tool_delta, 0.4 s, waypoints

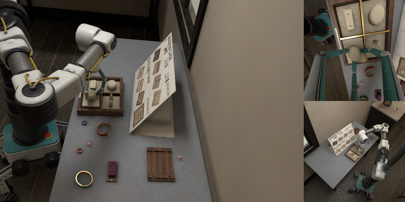R -173 816 878, -1 100 0, 82 1 -57, 43, tips 0 -28 199, 24 14 199, -24 13 199. Base. Camera 1707, 8 68 73, 99 -12 0

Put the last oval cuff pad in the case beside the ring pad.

R499501517500500500485t500503499i494498498m507496499 B500500500
